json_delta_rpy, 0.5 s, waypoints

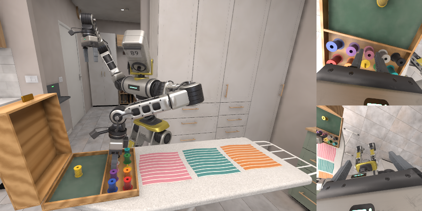R 316 -129 1338, 0 0 -100, 0 -100 0, 110. L 443 280 924, 12 -8 -99, -57 -82 0, 34. Base. Camera 708 748 1310, -72 -64 -26, -67 74 2

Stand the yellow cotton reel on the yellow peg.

{"right": {"position": {"x": -0.2, "y": -0.1, "z": 0.0}}, "left": {"position": {"x": 27.9, "y": -18.9, "z": 23.7}, "rotation": {"roll": -0.2, "pitch": 0.5, "yaw": 0.5}}}
